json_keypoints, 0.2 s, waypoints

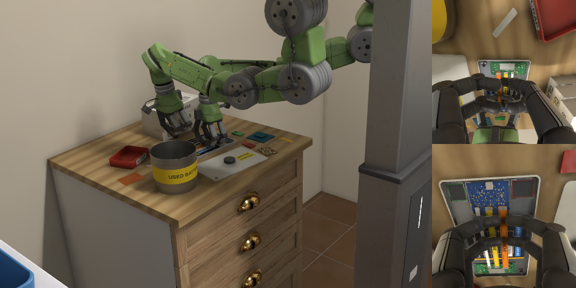R 492 97 900, 1 3 -100, -99 14 -1, 5, tips 18 -11 130, 18 10 130, -18 10 130, -18 -11 130. L 521 215 971, -2 -13 -99, 99 -14 0, 0, tips 0 0 147, 18 -11 108, -18 -11 108, -18 11 108. Base. Camera -632 1231 1628, 63 -65 -41, -74 -67 -6
{"right": {"points": [490.9, 93.0, 1019.7, 504.5, 94.9, 899.9, 479.5, 98.4, 899.7], "thumb": [18.4, -11.2, 129.7], "index": [18.4, 10.1, 129.8], "middle": [-18.4, 10.4, 130.2], "ring": [-18.4, -10.6, 130.4]}, "left": {"points": [523.5, 231.3, 1090.0, 531.0, 213.7, 971.1, 511.2, 216.5, 971.1], "thumb": [0.0, 0.1, 146.8], "index": [18.4, -11.4, 108.2], "middle": [-18.4, -11.2, 108.5], "ring": [-18.4, 11.2, 108.1]}, "base": [0.0, 0.0, 0.000]}

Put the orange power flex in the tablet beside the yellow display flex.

{"right": {"points": [490.9, 92.6, 1015.9, 503.0, 95.0, 896.0, 481.3, 97.9, 895.9], "thumb": [18.4, -10.0, 128.8], "index": [18.4, 7.3, 128.4], "middle": [-18.4, 6.9, 128.3], "ring": [-18.4, -6.9, 128.3]}, "left": {"points": [523.5, 231.3, 1090.5, 531.4, 213.8, 971.6, 510.8, 216.6, 971.6], "thumb": [0.0, 0.2, 147.0], "index": [18.4, -12.1, 108.9], "middle": [-18.4, -11.3, 108.6], "ring": [-18.4, 11.5, 107.9]}, "base": [0.2, 0.3, 0.000]}
